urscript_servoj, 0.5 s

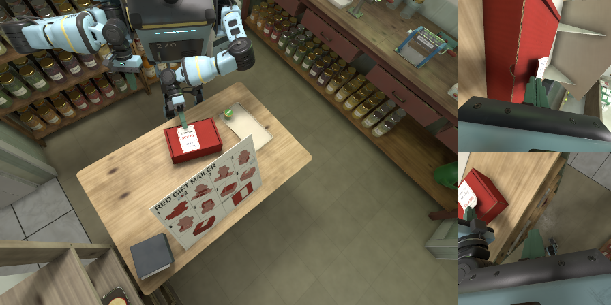R joints 141 56 -88 139 -83 92 -77, 378 -212 195, 33 0 -94, -32 -94 -11, 0. L joints 127 2 -109 105 -140 93 26, 550 -37 107, 86 9 -50, 50 5 87, 0. Torso joints 412. Base. Camera 1052 -49 950, -37 19 -91, 24 97 10
servoj([2.4620, 0.9841, -1.5289, 2.4283, -1.4437, 1.6134, -1.3495]) # right
rq_move(255) # right
servoj([2.2141, 0.0287, -1.9077, 1.8261, -2.4516, 1.6161, 0.4494]) # left
rq_move(255) # left
set_torso([0.412])
set_base([0.000, 0.000, 0.0000])

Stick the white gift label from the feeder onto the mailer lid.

servoj([2.4619, 0.9848, -1.5288, 2.4291, -1.4446, 1.6126, -1.3493]) # right
servoj([2.2185, 0.0295, -1.9020, 1.8277, -2.4464, 1.6186, 0.4454]) # left
rq_move(195) # left
